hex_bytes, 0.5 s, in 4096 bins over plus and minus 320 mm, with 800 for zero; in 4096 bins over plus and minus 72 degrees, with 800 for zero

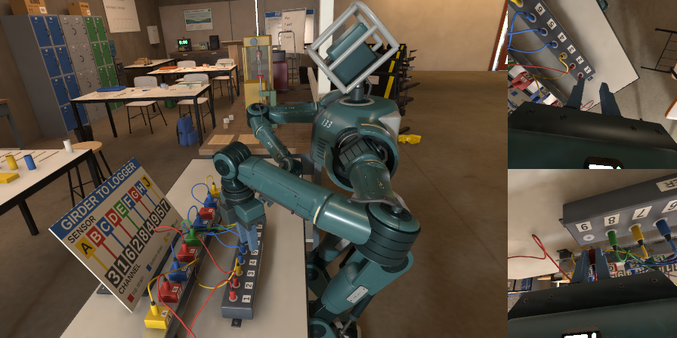R -41 585 920, -64 76 9, -13 1 -99, 13. L -40 447 570, 8 100 5, 55 0 -84, 29. Base. Camera 672, -3 42 91, 100 6 0

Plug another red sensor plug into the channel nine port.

8347EE846800800800FF2800800800800800800BD5800800800
